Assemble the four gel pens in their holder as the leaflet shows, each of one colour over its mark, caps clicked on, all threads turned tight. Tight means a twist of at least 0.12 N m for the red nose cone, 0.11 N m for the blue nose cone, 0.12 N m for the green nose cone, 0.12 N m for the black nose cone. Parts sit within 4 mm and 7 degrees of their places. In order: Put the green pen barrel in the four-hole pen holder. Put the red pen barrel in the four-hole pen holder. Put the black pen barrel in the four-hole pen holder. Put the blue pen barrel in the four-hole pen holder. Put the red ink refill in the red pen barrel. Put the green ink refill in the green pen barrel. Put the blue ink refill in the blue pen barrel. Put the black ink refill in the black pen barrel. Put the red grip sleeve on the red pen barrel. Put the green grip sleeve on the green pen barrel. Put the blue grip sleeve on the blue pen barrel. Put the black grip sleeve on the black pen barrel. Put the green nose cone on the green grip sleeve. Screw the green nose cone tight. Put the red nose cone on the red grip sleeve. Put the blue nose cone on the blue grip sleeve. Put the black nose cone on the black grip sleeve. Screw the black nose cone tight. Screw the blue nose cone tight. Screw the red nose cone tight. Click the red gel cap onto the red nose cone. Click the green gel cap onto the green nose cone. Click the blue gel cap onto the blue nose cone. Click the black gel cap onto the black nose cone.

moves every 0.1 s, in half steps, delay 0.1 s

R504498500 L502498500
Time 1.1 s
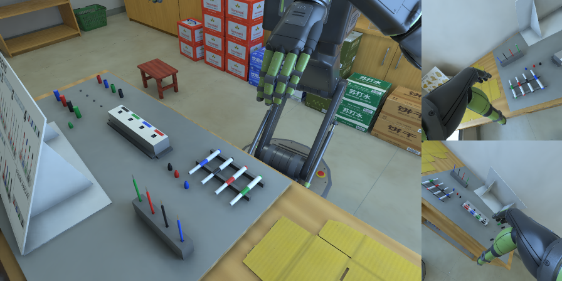C541 R472548460499600500441499419096t515488623i521606624m504606625r487607622l472604602e460535542 L529566368500600500559500581096t515512623i521394624m504394625r487393622l472396602e610558387

Lm500502500
Li498500500m500519499r500511501l500502501
Li496500500m500544485r500542494l502524507
L504498502i495500500m501555462r502563467l506554496
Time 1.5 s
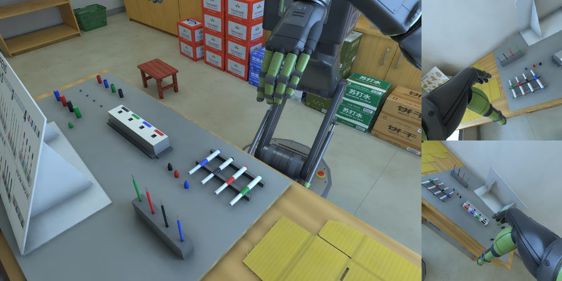C541 R472548460499600500441500419096t515488623i521606624m504606625r487607622l472604602e460535542 L529566368500600500559500581096t515512623i520394624m504407625r487401622l472398603e610558387

Lm502540457r503550448l507560468
Li498500500m502517470l505537455
Ll501510465
Lm500501494l500500486
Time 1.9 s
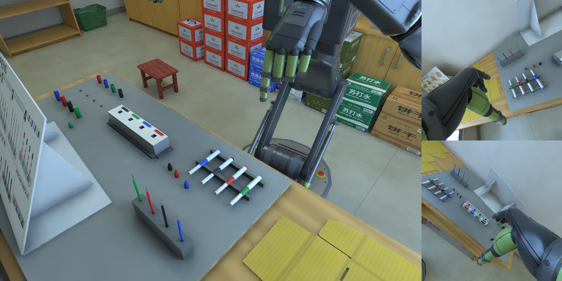C541 R472548460499600500441500419096t515488623i521606624m504606625r487607622l472604602e460535542 L529566368500600500559500581071t515512623i516395624m506457580r490461572l479462570e610558387

Lm500500495r500499495l500499494
Rm500498500
Ri498500500m500481499r500489501l500498501 Lr500500498
Ri496500500m500456485r500458494l502476507 Lr500500499
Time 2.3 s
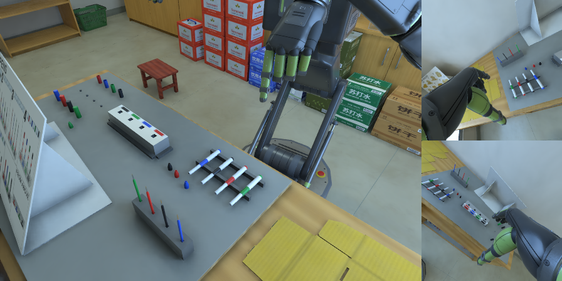C541 R472548460499600500441500419096t515488623i521606624m504606625r487607622l472604602e460535542 L529566368500600500559500581072t515512623i515394624m506457575r490460567l478461560e610558387

Ri495500500m502445462r502437467l506446496
Rm502460457r503450448l507440468
Ri498500500m502483470l505463455
Rl501490465
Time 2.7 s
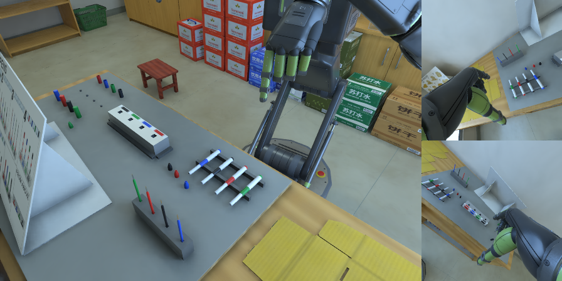C541 R472548460499600500441500419072t515488623i516604624m506545585r490540580l478541586e460535542 L529566368500600500559500581072t515512623i515394624m506457574r490460566l479461560e610558387

Rm500499494l500500486
Rt500501500i500499500m500500495r500501495l500501494
R513516491495506482500t500512501i500489501
R532546476488516453500t500515501i500487501
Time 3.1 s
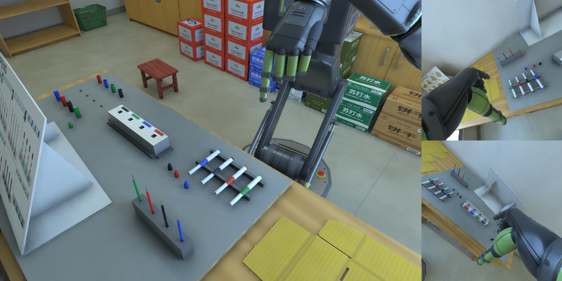C541 R472548460501600499441500420069t515489623i515604624m506543575r490540568l478539561e460535542 L529566368500600500559500581072t515512623i515394624m506457574r490460566l479461560e610558387

R543560469483522434500t500513499i500485495
R544554473485526433500t500511493i500486487
R544542475487528433500t501513484i501487483
R542534477489530433500t501510485i501490489
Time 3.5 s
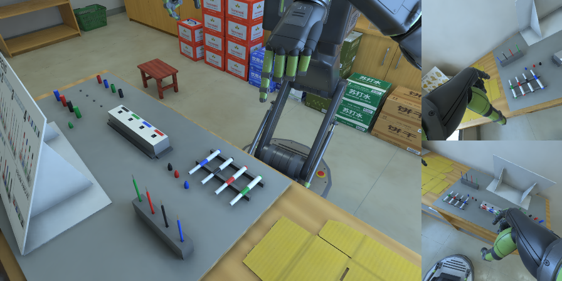C541 R482560453543589485433521429039t515508620i516582616m506543574r490540566l479539560e459541545 L529566368500600500559500581072t515512623i515394624m506457574r490460566l479461560e610558387

R538524479491532431500t501510489i501490495
R536518479494536427500t501511496i501491499
R530512480496538425500t501512499i501495500
R524506480496538425500t501509500i501495500e510512527
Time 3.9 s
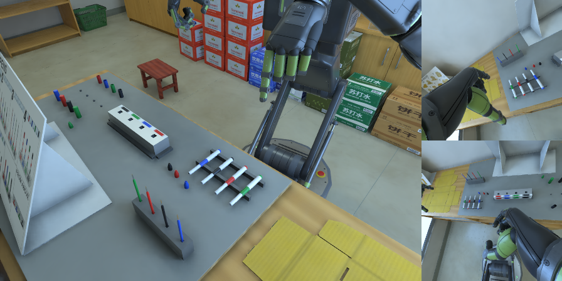C541 R491564448576555465436553444019t517522607i517569608m506543574r490540566l479539560e460548550 L529566368500600500559500581072t515512623i515394624m506457574r490460566l479461560e610558387

R516498481498538426500t499502500i500496499
R507492483500540426500t500508495i502485493m500500498r500500497l500500498
R499492482502540426500t500499499i500498500m500501500r500500499l501500500
R489490481502540424500t501500500i500500501m500500501
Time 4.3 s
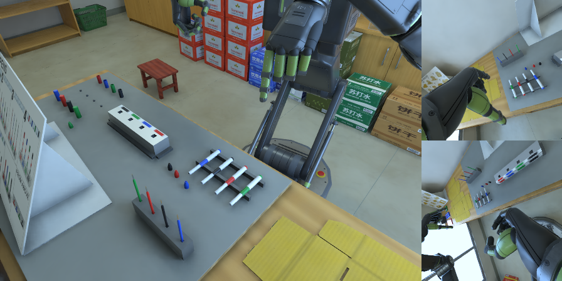C541 R494562442580509441460582458005t517531604i519559604m506543573r490540565l478539559e461551556 L529566368500600500559500581072t515512623i515394624m506457574r490460566l479461560e610558387

R479490482504542422500i499506503r500500501l500500501
R471490486504542422500t500500501r500500501
R465490487504542422500
R457492489504544420500
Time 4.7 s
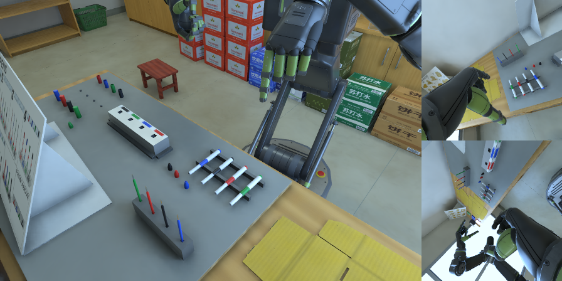C541 R488559438557475422496594466009t518530606i518564607m506543574r490540566l479539560e463553560 L529566368500600500559500581072t515512623i515394624m506457574r490460566l479461560e610558387

R450494492502546420500
R444498496502546420500
R450500498501540430500
R462500499500530446500
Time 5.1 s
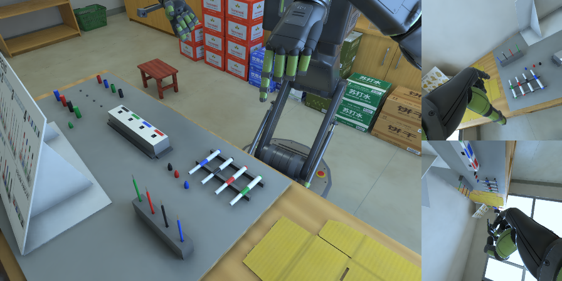C541 R473558436500456410543581460009t518530606i518565607m506543574r490540566l478539560e465554563 L529566368500600500559500581072t515512623i515394624m506457574r490460566l479461560e610558387

R470498502499524458500
R472498502501524460500
R476496500499522460500
R484492499499522458500
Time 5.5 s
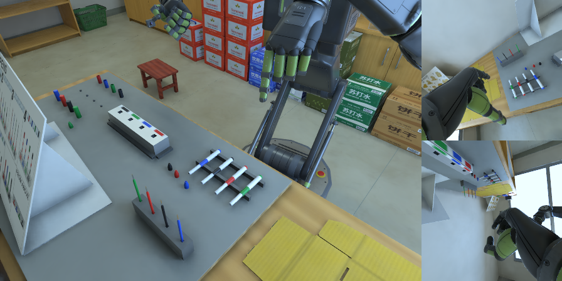C541 R466558436472460412558566452009t518530606i518565607m506543574r490540566l478539560e465553564 L529566368500600500559500581072t515512623i515394624m506457574r490460566l479461560e610558387

R488494499501520456500
R492488499502520454500
R508484495503520438500
R529480490506522422500
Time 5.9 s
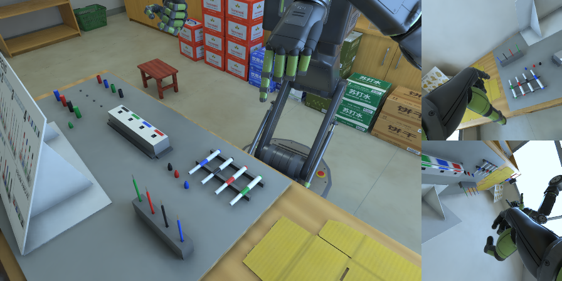C541 R461557436445477420570540440009t518530606i518565607m506543574r490540566l478539560e464549563 L529566368500600500559500581072t515512623i515394624m506457574r490460566l479461560e610558387

R537494491515522417500
R537510495523522418500
R526526502530524420500
R515534507534528424500
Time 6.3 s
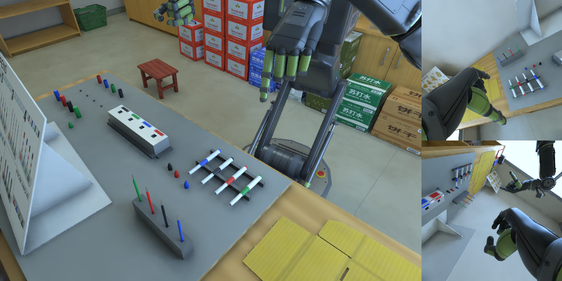C541 R467559434432525431572503431009t518530606i518565607m506543574r490540566l478539560e462542557 L529566368500600500559500581072t515512623i515394624m506457574r490460566l479461560e610558387

R509536511536530429500
R509534513536530431500
R509528513535530433500
R509522511537530435500e499466466
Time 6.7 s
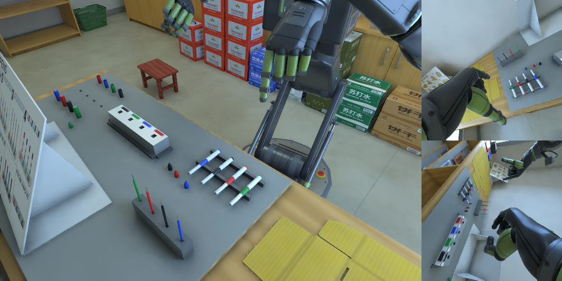C541 R469569437446573457553489416009t518530606i518565607m506543574r490540566l478539560e462535551 L529566368500600500559500581072t515512623i515394624m506457574r490460566l479461560e610558387

R507514509535530437500
R507506509533530438500
R507500509533530442500
R506494504530528448500
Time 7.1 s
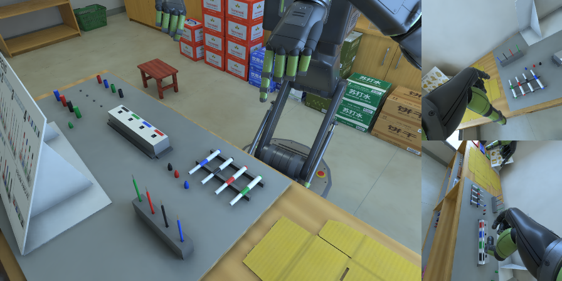C541 R471573440482598488528493404009t518530606i518565607m506543574r490540566l478539560e461530544 L529566368500600500559500581072t515512623i515394624m506457574r490460566l479461560e610558387

R504494502518518469500
R502496502507506489500
hold
hold
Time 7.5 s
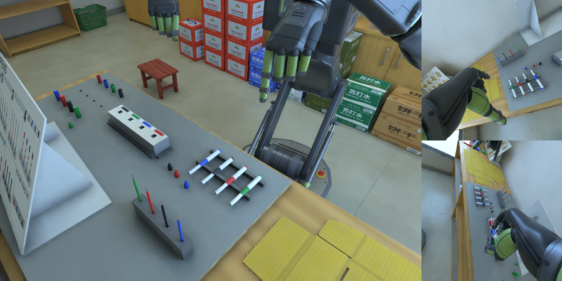C541 R472573441501600500517500401009t518530606i518565607m506543574r490540566l478539560e461528539 L529566368500600500559500581072t515512623i515394624m506457574r490460566l479461560e610558387

R504498500
hold
B502498499
B509491495
B519482490
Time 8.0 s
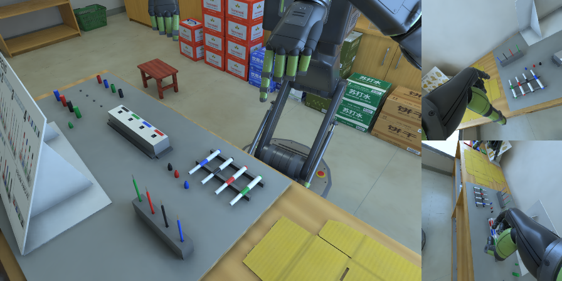C541 R472573441500600500517500401009t518530606i518565607m506543574r490540566l478539560e461528539 L529566368500600500559500581072t515512623i515394624m506457574r490460566l479461560e609558387

B529473485
B537466482
B542460479
B545457477
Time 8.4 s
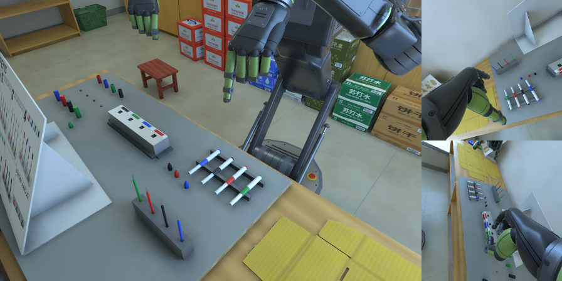C541 R455573443500600500513500401009t518530606i518565607m506543574r490540566l478539560e447529541 L509565368500600500562501578072t515512623i515394624m506457574r490460566l479461560e589558384

B546457476
B544459477
B540462479
B533468483
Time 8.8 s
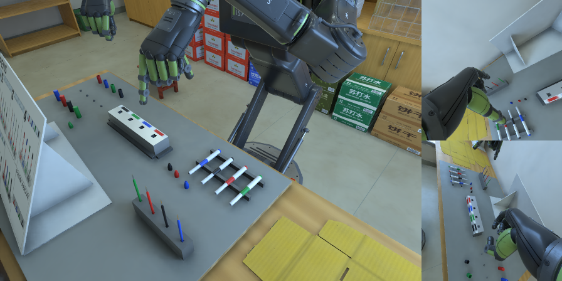C541 R424573448501600500506500400009t518530606i518565607m506543574r490540566l478539560e424528546 L472566368500600500567500574072t515512623i515394624m506457574r490460566l479461560e555558379

B525476487
B516485492
R510494499500500502500
hold
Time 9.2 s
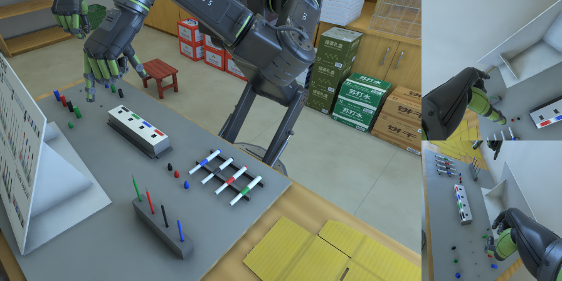C541 R405573452501600500502500400009t518530606i518565607m506543574r490540566l478539560e410528551 L451566371500600499570500571071t515512623i515394624m506457574r490460566l479461560e535558377

hold
R502498500
L492500501
hold
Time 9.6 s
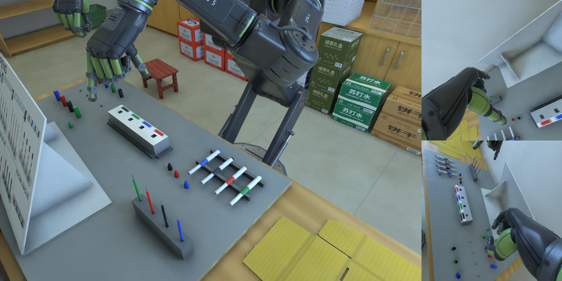C541 R407572452500600500502500400009t518530606i518565607m506543574r490540566l478539560e410528550 L453565370500600500570501571071t515512623i515394624m506457574r490460566l479461560e535558377

hold
hold
hold
hold
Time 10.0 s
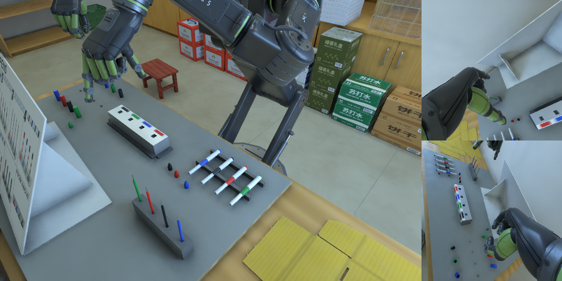C541 R406573452500600500502500400009t518530606i518565607m506543574r490540566l478539560e410528550 L451566371500600500570500571071t515512623i515394624m506457574r490460566l479461560e534558378

R504510480500496500500 L519512493502512500500t500494502i500506502
R503526456500494500500 L535528485502526500500t500488501i500511501
R508544428500490500500 L558548472506542500500i500512501
R511556409500486502500 L577562466508556501500t500490499i500511496
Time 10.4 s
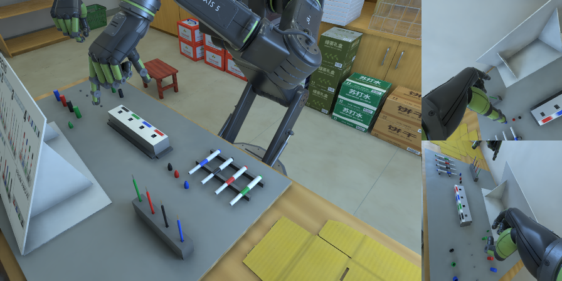C541 R406576448500600500505500400009t518530606i518565607m506543574r490540566l478539560e409528546 L455568369500600500577500564062t515506625i515401626m506457574r490460566l479461560e539561376

R512566397500482502500e487516389 L589572463508564501500t500491494i500512488
R511568390498482502500e493524383 L591574463508568501500t500488488i500513483
R511570390498482502500e501536382 L591574463510570501500t501489484i501510487
R510568392498482500500e509550380 L591576463510570501500t501490488i501510494
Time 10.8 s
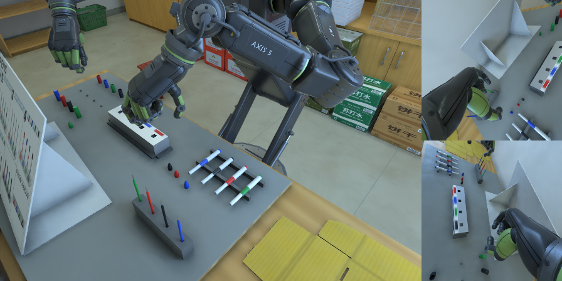C541 R408590426500600501517501401009t518530606i518565607m506543574r490540566l478539560e406531523 L472583362502600505597497524038t515491619i516419614m506457574r490460566l479461560e561570375

R508566398498484500500 L591578463508570501500t501488493i501510498
R507556410496486502500 L591576463508572501500t500490498i501510500
R507542434498488502500 L589576463508572501500t501490499i501505500
R503524460 L587574465508568501500t500496499i500502499
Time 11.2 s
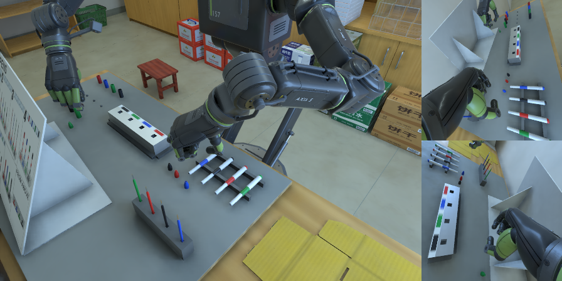C541 R409602406500600501527501404009t518530606i518565607m506543574r490540566l478539560e409543500 L489598354505599510598497479020t517479607i517430608m506457574r490460566l479461560e572575377

R501510482498498502500 L574570472506560500500t501492496i502512494m500500498r500500498l500500498
L558562480504548500500t500501500i500502500m500499500r499500500l501500500
R498496504498500500500 L533550491502530498500t500500501m500500501r500500501
L514536499t501494498i501504499m500499500r500500499l501500500
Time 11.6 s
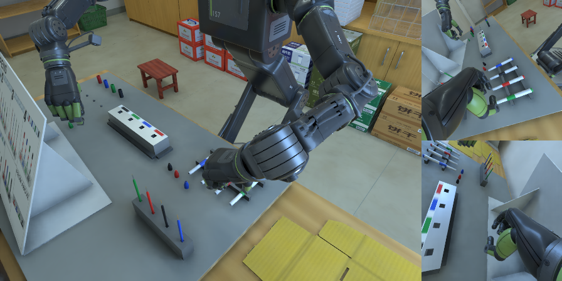C541 R410608398499600500532501405009t518530606i518565607m506543574r490540566l478539560e412546493 L508616346509599512576501435006t517470604i519440605m506457573r490460565l479461559e568577377

R500498504 L504520502498504498500t500499501i499498501m500500501r501500500l500500501
Lt500501501i499497501r500500501
Li499495502r500500501
hold
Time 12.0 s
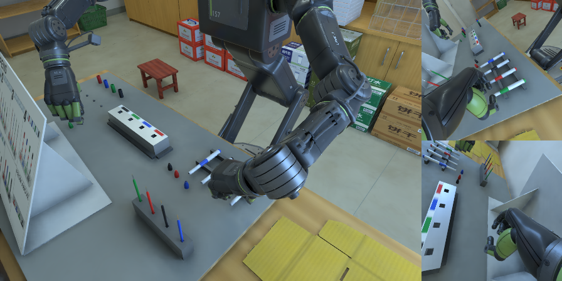C541 R410608398499600500532500405009t518530606i518565607m506543574r490540566l478539560e412547494 L510622346511599512572501430007t518469606i518437607m506456574r491460566l479461560e567578378

Ll500500499
hold
R500496504 L500496504
R500496506 L500494506
hold
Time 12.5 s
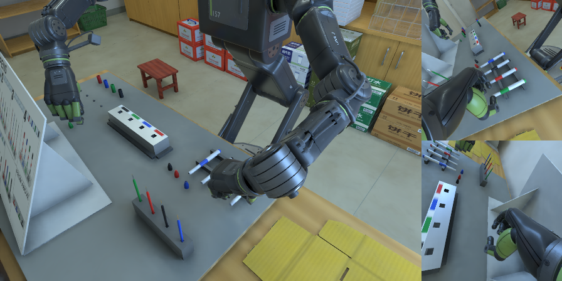C541 R410607398499600500532500405009t518530606i518565607m506543574r490540566l478539560e412547494 L509621346511599512572501430009t517470606i518435608m506456575r490460566l479461559e567578377

R500496504 L500496504
hold
hold
L498516504
L498532504
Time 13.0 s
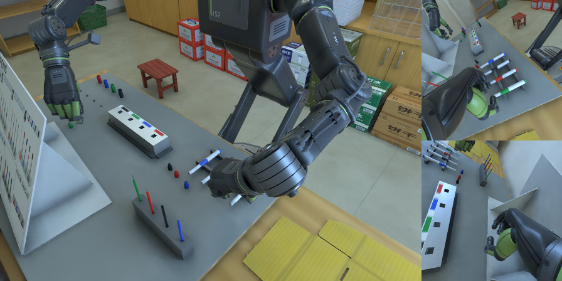C541 R410607399499600500532500405009t518530606i518565607m506543574r490540566l478539560e412546494 L509621346511599512572501430009t517470606i518435608m506456575r490460566l479461559e567578378

L500538506
L500530504t500495500i500505500
L500516504
L500502502i501505500
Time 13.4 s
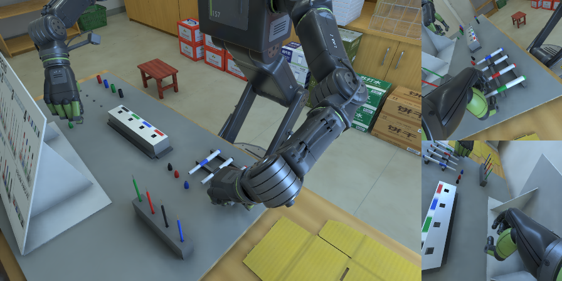C541 R410607399499600500532500405009t518530606i518565607m506543574r490540566l478539560e412546494 L509629346511599512572501430008t517469607i518436608m506456575r490460566l479461559e566581378

Li501505500
Lt500499500i501505500
Lt500499500i500505500
Lt500497500i500503500
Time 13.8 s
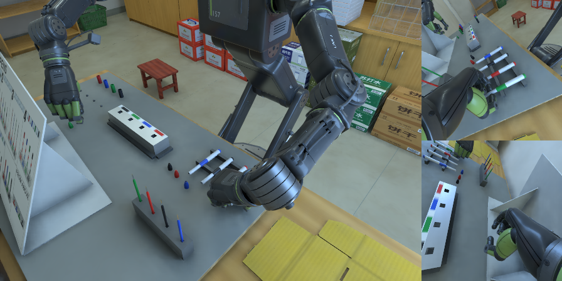C541 R410607399499600500532500405009t518530606i518565607m506543574r490540566l478539560e412546494 L509629346511599512572501430001t517465607i519443608m506456575r490460566l479461559e565581379

Lt500500499i500502499m500500499r500500499
Lt501497497i501504497m500500497r500500498l500500498
Lt501496497i501506496r500500497l501500497
Li501505497m500500497r500500497
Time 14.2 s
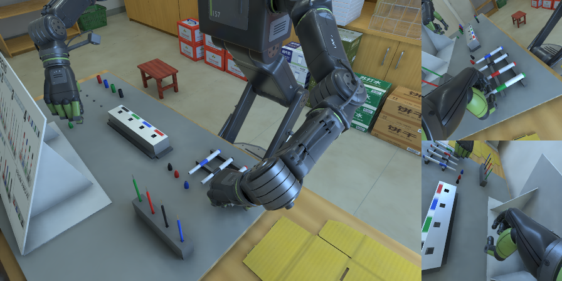C541 R410607399499600500532500405009t518530606i518565607m506543574r490540566l478539560e412546494 L509629346511599512572501430000t518465606i519445608m506456573r490460565l479461559e565581379

Lt500494498i501506498m500500497r500500497l501499497
Lm500500497r500500497
Lm500500497r500500497l500500498
Li501506496m500500497r500500497l500500498
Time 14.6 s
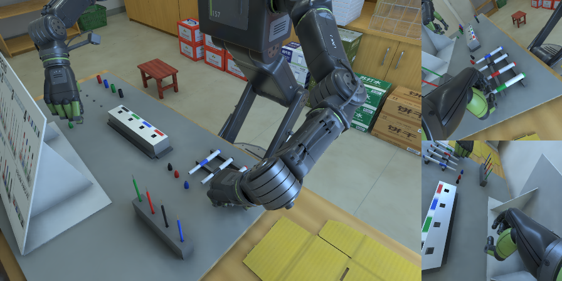C541 R410607399499600500532500405009t518530606i518565607m506543574r490540566l478539560e412546494 L509629346511599512572501430000t518464606i519446608m507456570r490460562l479460555e565581378

hold
Lm500500497r500499497l500499498
hold
Lm500500497
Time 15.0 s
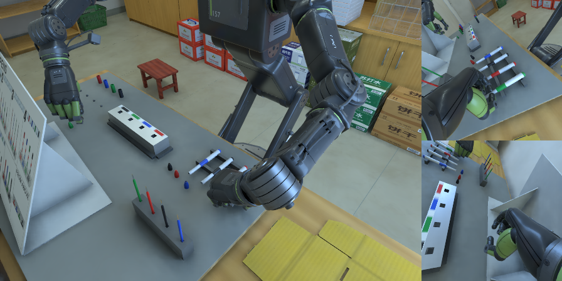C541 R410607399499600500532500405009t518530606i518565607m506543574r490540566l478539560e412546494 L509629346511599512572501430000t518464606i519446608m507456566r491460558l479460553e565581379

L500494504m500499498r499499499l500499499
L500476506
L495454510498500504500
L476442526489500513500r500498499
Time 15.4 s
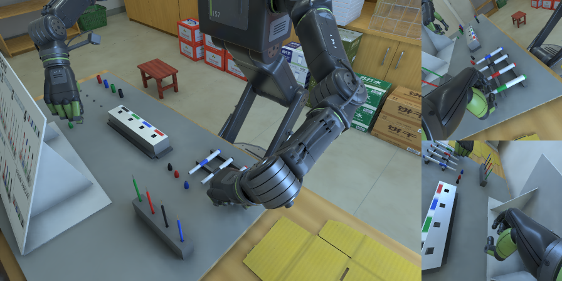C541 R410607399499600500532500405009t518530606i518565607m506543574r490540566l478539560e412546494 L509629346511599512572501430000t518464606i519446608m507456563r490459557l478459551e566581378

L452444550480502523500
L432450573472502530500e553508512
L417454588465500537500
L412456595464502543500
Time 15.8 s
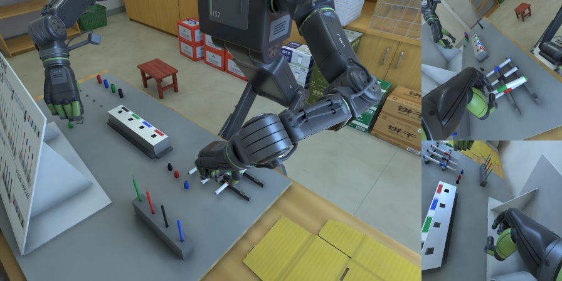C541 R410607399499600500532500405009t518530606i518565607m506543574r490540566l478539560e412546494 L499617355496600498571501429000t518464606i519446608m507455563r490457556l478458551e575581380

L410458595464502545500
L408460595464502545500
L408460595464502543500
L408460593464502543500
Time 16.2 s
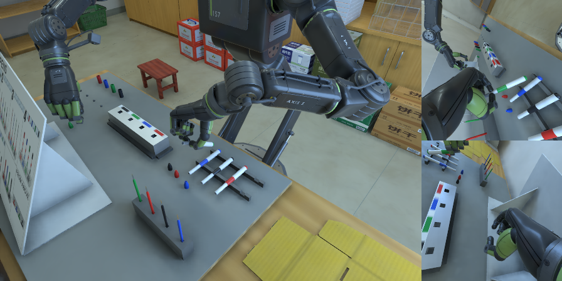C541 R410607399499600500532500405009t518530606i518565607m506543574r490540566l478539560e412547494 L479608374466590472569504428000t518464606i519446608m507455563r490457556l478458551e580585383

L406460593462502545500
L406462593462502545500
L408462593463502543500
L408462593463502543500
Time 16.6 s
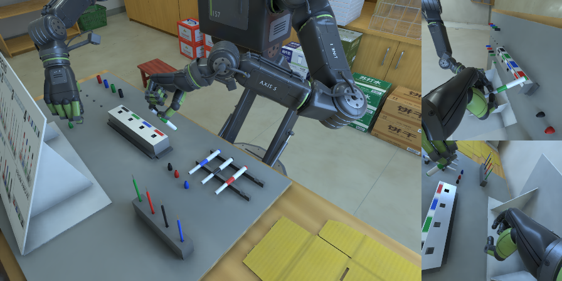C541 R410607399499600500532500405009t518530606i518565607m506543574r490540566l478539560e412547494 L459599392441564451567506426000t517464606i519446608m507455563r490457556l478458551e571595386

L411466589464502543500
L424478574469500538500
L441496556476500528500
L467516534485500517500
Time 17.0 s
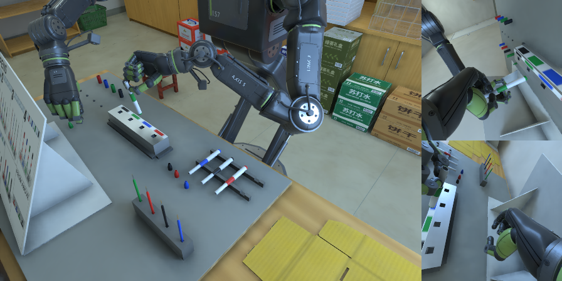C541 R410607399499600500532500405009t518530606i518565607m506543574r490540566l478539560e412547494 L441591408427534441565507424000t517464606i519446608m507455563r490457556l478458551e554609398

L489526513
L500518504
hold
L500500500
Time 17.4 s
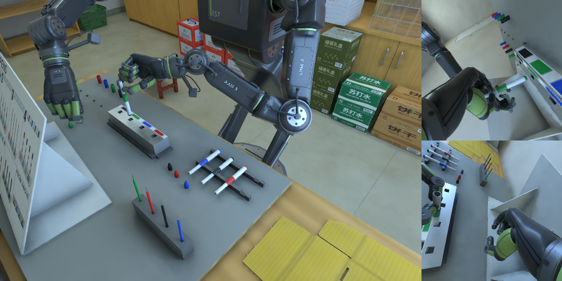C541 R410607399499600500532500405009t518530606i518565607m506543574r490540566l478539560e412547494 L435594414424521438564506424000t517464606i519446608m507455563r490457556l478458551e552615404

hold
hold
L502502500496500502500
L502506498
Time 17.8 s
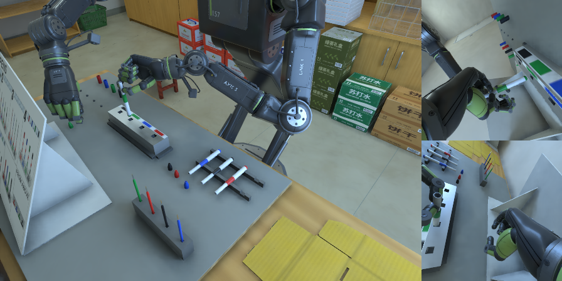C541 R409607399499600500532500405009t518530606i518565607m506543574r490540566l478539560e412547494 L435594414424521438564506424000t517464606i519446608m507455563r490457556l478458551e552614404

L502510500
L502510500498500500500
L502510500
L502508500
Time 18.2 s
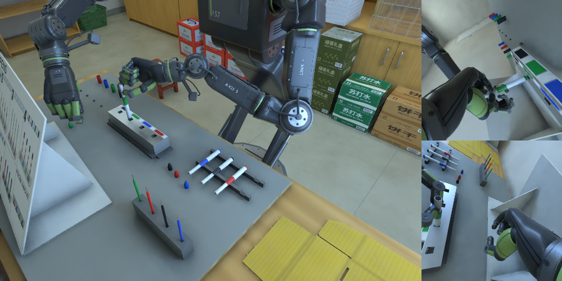C541 R410607399499600500532500405009t518530606i518565607m506543574r490540566l478539560e412547494 L435596413424519438564505423000t517464606i519446608m507455563r490457556l478458551e553615405

L502508502
L502508502
L502508502
L502508500
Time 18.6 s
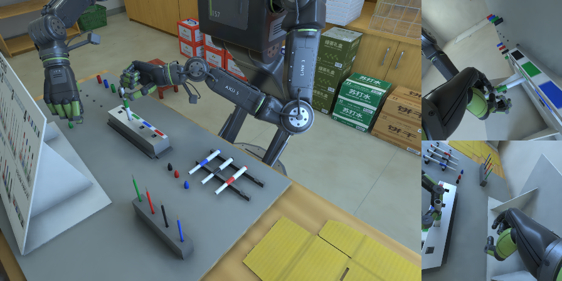C541 R410607399499600500532500405009t518530606i518565607m506543574r490540566l478539560e412547494 L435599413424519438564504423000t517464606i519446608m507455563r490457556l478458551e554616406

L502508500
L502508502
L502508502
L502508502
